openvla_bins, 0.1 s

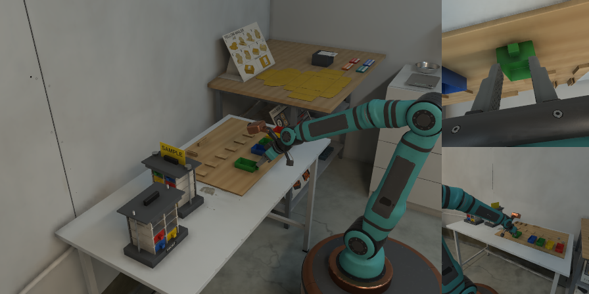R 182 68 1902, -53 52 68, -54 41 -73, 33. Base. Camera 1045, -2 -88 -48

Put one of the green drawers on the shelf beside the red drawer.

128 128 128 128 128 128 76 128 128 128
